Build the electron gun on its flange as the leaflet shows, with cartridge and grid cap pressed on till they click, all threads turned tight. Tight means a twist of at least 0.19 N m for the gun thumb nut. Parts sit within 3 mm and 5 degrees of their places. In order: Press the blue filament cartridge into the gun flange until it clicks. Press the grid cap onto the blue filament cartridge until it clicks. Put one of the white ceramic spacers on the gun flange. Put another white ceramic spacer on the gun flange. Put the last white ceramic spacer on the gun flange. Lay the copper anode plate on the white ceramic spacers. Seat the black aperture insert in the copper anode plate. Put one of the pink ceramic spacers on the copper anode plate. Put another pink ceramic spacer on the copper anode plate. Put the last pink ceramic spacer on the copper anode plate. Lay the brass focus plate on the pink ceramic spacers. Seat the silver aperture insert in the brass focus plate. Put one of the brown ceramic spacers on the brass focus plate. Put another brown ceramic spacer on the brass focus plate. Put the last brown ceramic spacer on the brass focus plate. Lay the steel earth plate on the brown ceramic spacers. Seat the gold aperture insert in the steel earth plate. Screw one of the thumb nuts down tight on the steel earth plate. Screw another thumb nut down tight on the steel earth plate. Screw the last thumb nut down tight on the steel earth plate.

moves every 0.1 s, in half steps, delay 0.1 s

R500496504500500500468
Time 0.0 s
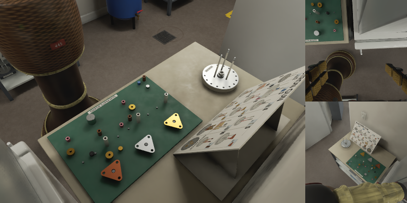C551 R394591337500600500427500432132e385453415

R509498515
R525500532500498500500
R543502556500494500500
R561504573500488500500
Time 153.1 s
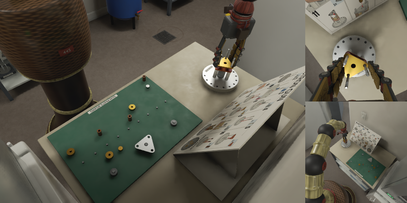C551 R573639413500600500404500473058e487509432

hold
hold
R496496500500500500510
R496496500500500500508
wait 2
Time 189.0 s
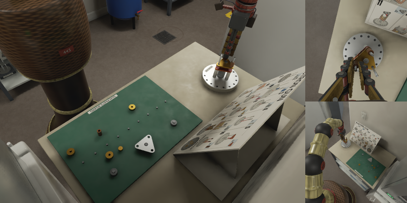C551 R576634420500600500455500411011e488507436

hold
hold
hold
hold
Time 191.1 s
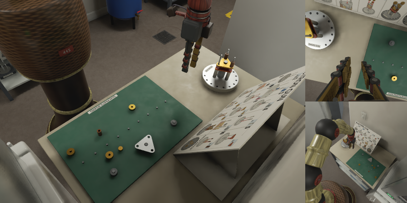C551 R529627389500600500449500414026e461481419

R413512446500504500500
R411512446498504502500
R411512446498504502500
R411514444500504500500
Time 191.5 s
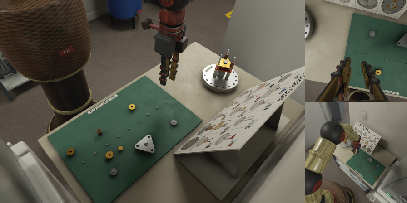C551 R510630377500600500447500415026e453478411

R411512444500506500500
R411514444
R413512446498504502500
R413514446498504502500
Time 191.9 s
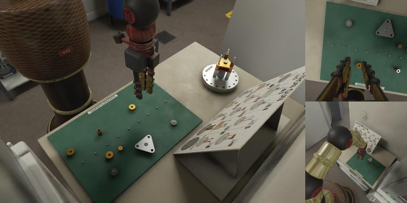C551 R491634364501600501444501417026e445478403

R411514446498504502500
R413514444498504500500
R413512446500504500500
R417516449
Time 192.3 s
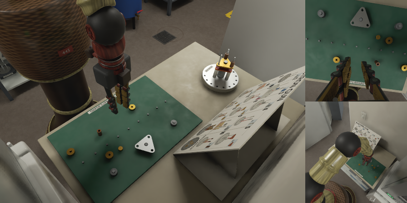C551 R473638352501600500441501419026e435479394

R434526460498502502500
R453536472
R477534486
R492524497
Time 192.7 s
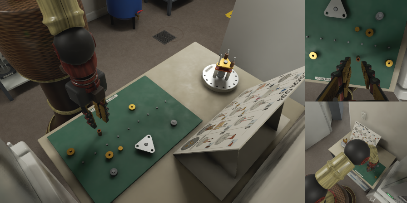C551 R460644344500600501440501420026e432484387

R500510502
hold
hold
hold
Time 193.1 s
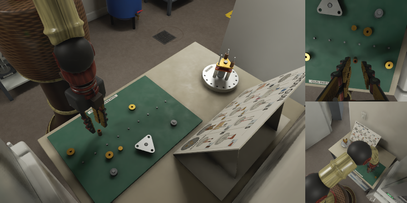C551 R460647344500600500440500420026e432486386

hold
R498498500
hold
R500498500
R500498502
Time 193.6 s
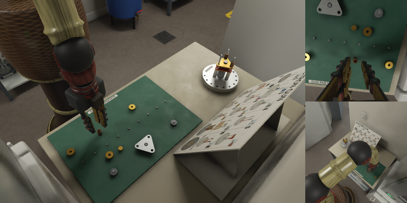C551 R460647344500600500440500420026e432486386

hold
hold
hold
R498512500
R500526500
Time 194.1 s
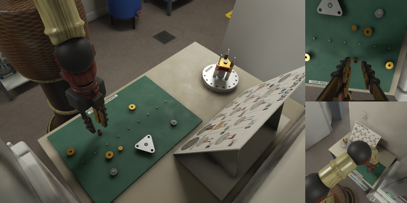C551 R460647344500600500440500420026e433487386

R500532502
R500528502
R496520504
R496512502
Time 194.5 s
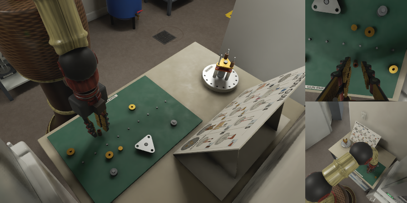C551 R460654344499600500440500420026e434491383

R498504500
hold
hold
R498498502500500498474
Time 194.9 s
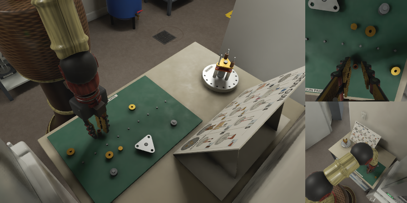C551 R460656344500600500440500420026e435493383

hold
R498496502500500500500
hold
hold
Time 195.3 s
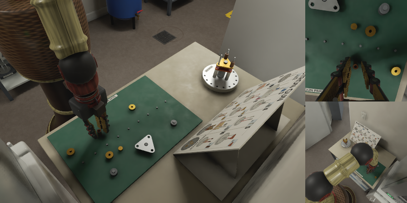C551 R460656344500600500440500420024e434493383

hold
hold
hold
hold
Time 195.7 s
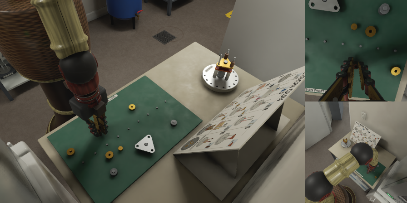C551 R460656344500600500440500420011e434493383

hold
hold
hold
hold
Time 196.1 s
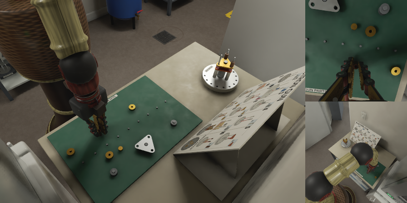C551 R460656344500600500440500420010e434493383

hold
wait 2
R505474506
R513450511
R536440525
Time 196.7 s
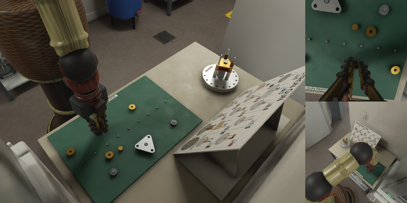C551 R462651344500600499440500420010e434488385

R560446543
R581456551
R587466556
R587472556
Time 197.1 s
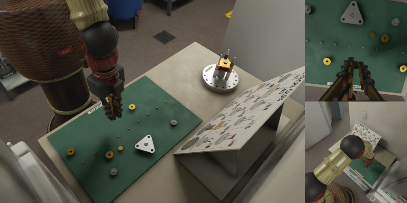C551 R477642355499600499440499420010e441482395

R587472556
R585470557
R585470555
R585470555
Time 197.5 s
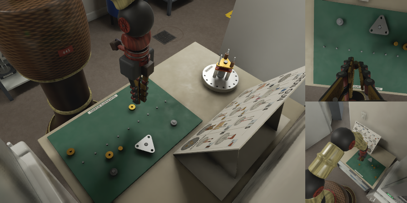C551 R497636367500600499440499420010e450480405

R585472557
R587470554
R585472555
R585472555
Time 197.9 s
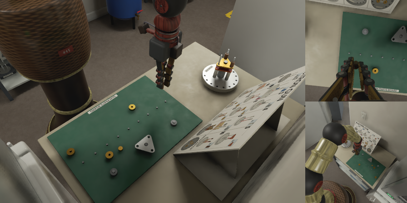C551 R516630379500600499440499420010e458480414

R585470555
R585470555
R585470557
R585470557
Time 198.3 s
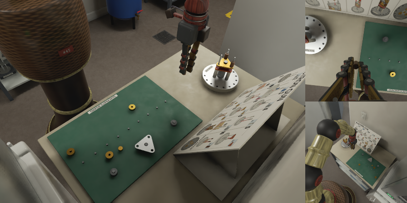C551 R535625392499600500440499420010e465482422

R587470554
R585472555
R583472555
R577472549
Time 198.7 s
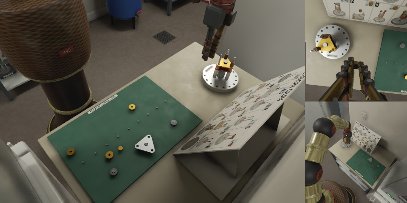C551 R552620402499600500440500420010e471485427

R566476542
R549496532
R532514521
R513524511
